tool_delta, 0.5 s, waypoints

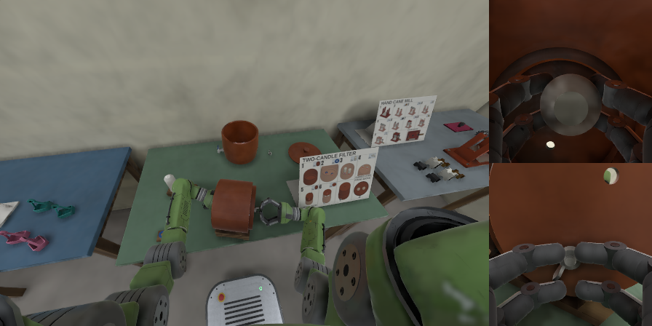R 67 721 318, -99 0 11, 9 -58 81, 6, tips 18 -11 130, 18 11 131, -18 11 131, -18 -12 131. L -43 721 332, 91 38 -19, 13 18 98, 29, tips 19 22 145, 18 -23 145, -18 -23 146, -18 24 145. Base. Head -10 50. Camera 801, 0 77 64, 100 0 0

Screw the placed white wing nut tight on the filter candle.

R500500518500500460499t500500499i500500499m500500500r500500499 L500500500500499500485t498470486i506543477m505548466r505454470 B500500500
